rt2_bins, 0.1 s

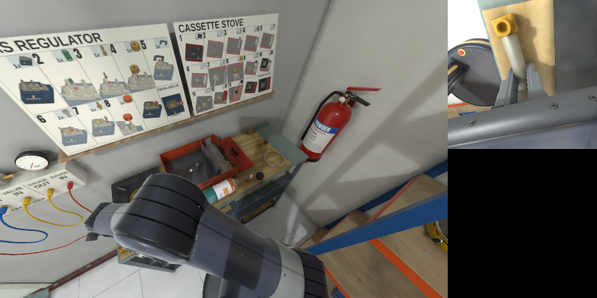R 71 523 835, 0 0 -100, 65 76 0, 15. Base. Camera 16 173 1497, 65 15 -75, 23 -97 0

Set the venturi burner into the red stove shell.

0 131 127 134 128 128 131 237 128 128 128
